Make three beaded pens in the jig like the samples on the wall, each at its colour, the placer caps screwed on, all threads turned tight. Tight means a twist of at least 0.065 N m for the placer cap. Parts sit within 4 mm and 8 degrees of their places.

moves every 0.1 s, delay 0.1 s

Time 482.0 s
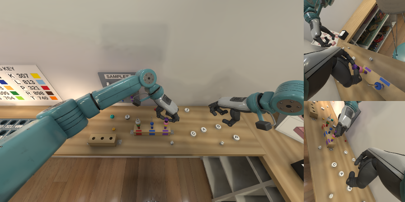C545 R573599324500600501443499582014t517526606i517568608m506544574e637553252 L521607331500600501406500534010t518471607i518438608m506455562e442566301 E500545

L484477500i499494499m500501506e483490502
L470486499t499502499m500501508e472497498
L457495499i500499500m500501507e462502494
L448502499m500500505e456504490
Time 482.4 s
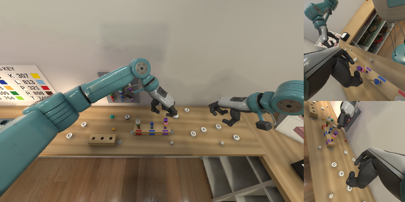C545 R573599324500600501443499582014t517526606i517568608m506544574e637553252 L511601331500600501406500534015t517475607i517432607m506457569e431564301 E500545

L444503499499499500500m500500504
L444504498499497500500
L445505498499495500500
L447506498500489500500
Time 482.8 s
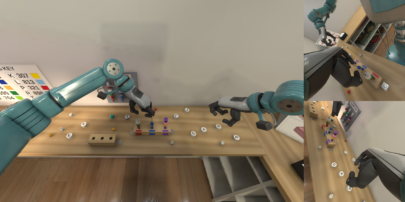C545 R573598324500600501443499582014t517526606i517568608m506544574e637552252 L485602330500600500405500530015t517475606i517432608m506457574e411565293 E500545

L450507499500484500500
L451508499499481500500
L451509499499481500500e462495468
L451510499500481501500
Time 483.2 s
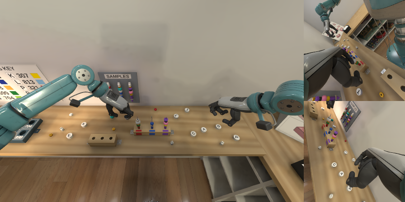C545 R573598324500600501443499582014t517526606i517568608m506544574e637552252 L466605329501600500400501507015t517475606i517432608m506457574e393565280 E500545

L452511499500480501500
L452513499500480500500
L452513499500481500500
L452513499500481500500
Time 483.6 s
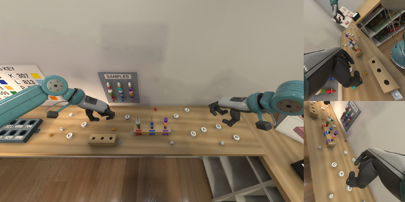C545 R573599324500600501443499582014t517526606i517568608m506544574e637553252 L444610329500600500402500478015t517475606i517432608m506457574e381562265 E500545

L452514499500481500500
L452514499500480500500
L453514499500480500500
L453514499500481500500
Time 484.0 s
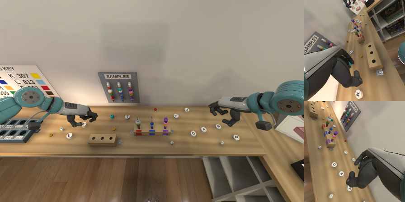C545 R573599324500600501443499582014t517526606i517568608m506544574e637553252 L424616328500600500413500451015t517475606i517432608m506457574e374558252 E500545

L452514499500481500500
L452514498500481500500
L452514498500481501500
L453514499500480501500
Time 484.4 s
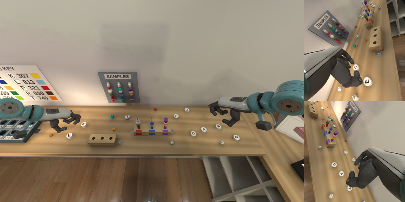C545 R573599324500600501443499582014t517526606i517568608m506544574e637553252 L403622327501600500431501428015t517475606i517432608m506457574e371553244 E500545

L453514499500480500500
L453514499500481500500
L456513499500482500500
L464510499500486500500
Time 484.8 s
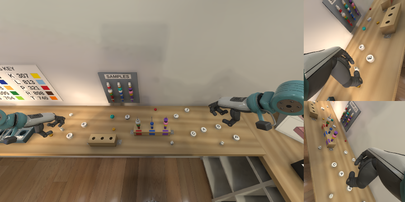C545 R573599324500600501443499582014t517526606i517568608m506544574e637553252 L381629327501600500457500410015t517475606i517432608m506457574e371551241 E500545

L474507499500490501500
L487504500500494501500
L496501500
hold
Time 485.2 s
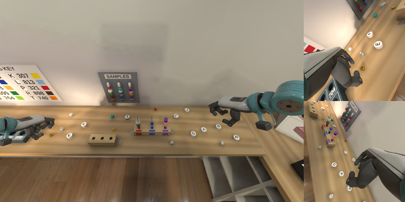C545 R573599324500600501443499582014t517526606i517568608m506544574e637553252 L373631326500600500466500406015t517475606i517432608m506457574e371552241 E500545

hold
L503505499t500499500
L505510498t500497499i500502499m500500499
L506513498t500498500i500502500m500499500
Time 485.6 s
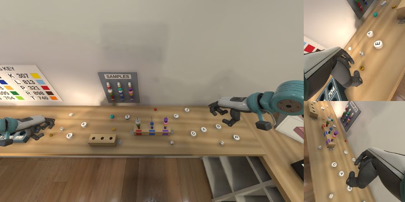C545 R573599324500600501443499582014t517526606i517568608m506544574e637553252 L375633326500600500466500406014t517474606i517432607m506457574e371552241 E500545

L505513498i500502500
L504511499t501497499i501503499m500500498
L502508499t501500500i500500501m500500501e501502503
L501504500t500501500m500500501e500499503
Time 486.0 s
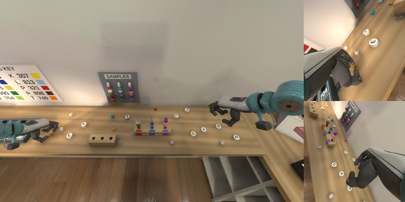C545 R573599324500600501443499582014t517526606i517568608m506544574e637553252 L376638325500600500466500406010t518471606i518435607m506456573e371554242 E500545

Li500499501
hold
hold
L500502500t500498501i500503500
L500503500t500495501i500505500
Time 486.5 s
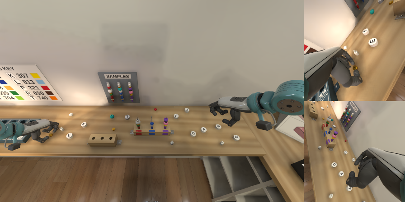C545 R573598324500600501443499582014t517526606i517568608m506544574e637552252 L376637325500600500466500406012t517473606i518434608m506456574e371554242 E500545

Lt500496500i500505500
Lt500497500i500505500
Lt500498500i500505500
Lt500498500i500505500
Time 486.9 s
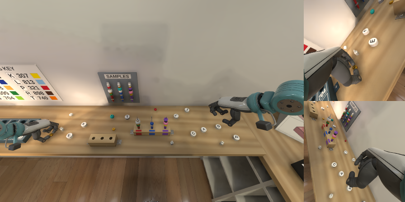C545 R573598324500600501443499582014t517526606i517568608m506544574e637552252 L376638326500600500466501406004t517468607i518441608m506456574e371554242 E500545

Lt500501500i500500501
L500501499t500500499i500501499m500500499
L500493499499502500500t501497498i501503498m500500497
L502483499500504500500t501495497i501504497
